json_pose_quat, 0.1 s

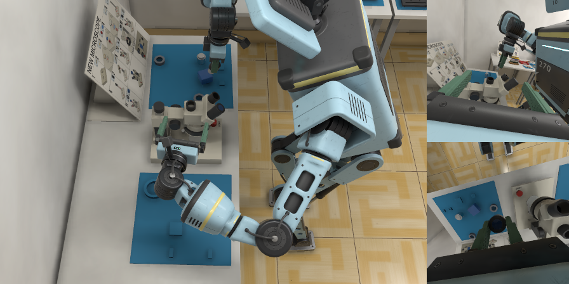R 370 -102 239, 10 -1 -99, 1 100 -1, 33. L 451 187 306, -17 -98 -8, -98 18 0, 110. Base. Camera 370 1084 1585, 0 -55 -84, -100 -1 1
{"right": {"position": [0.370, -0.102, 0.239], "rotation": [0.050, 0.002, 0.999, -0.007], "gripper": 0.033}, "left": {"position": [0.451, 0.187, 0.306], "rotation": [0.520, 0.471, -0.563, 0.436], "gripper": 0.110}, "base": [0.000, 0.000, 0.000]}

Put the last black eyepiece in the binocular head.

{"right": {"position": [0.347, -0.053, 0.265], "rotation": [0.094, 0.003, 0.996, -0.004], "gripper": 0.000}, "left": {"position": [0.451, 0.187, 0.307], "rotation": [0.520, 0.471, -0.563, 0.437]}}
